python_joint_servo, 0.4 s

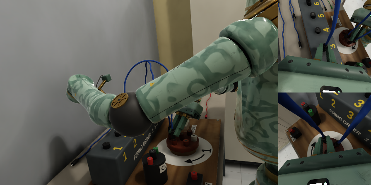R joints 32 20 -65 121 49 -78 32, 342 76 897, 28 65 -71, 92 -40 0, 13. L joints 65 30 -57 70 136 -104 -47, 520 115 965, -24 -67 -71, -94 35 -1, 13. Torso joints 352. Base. Camera 79 715 1266, 50 -82 -29, -87 -48 -14
right.servo_j([0.563, 0.353, -1.143, 2.118, 0.854, -1.363, 0.557])
right.gripper.move(0.013)
left.servo_j([1.141, 0.528, -0.988, 1.222, 2.380, -1.815, -0.819])
left.gripper.move(0.013)
torso.move(0.352)
base.move(0.000, 0.000, 0.000)

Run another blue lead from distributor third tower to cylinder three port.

right.servo_j([0.546, 0.357, -1.155, 2.067, 0.826, -1.303, 0.516])
right.gripper.move(0.000)
left.servo_j([1.116, 0.506, -0.987, 1.175, 2.349, -1.805, -0.864])
left.gripper.move(0.000)
torso.move(0.350)
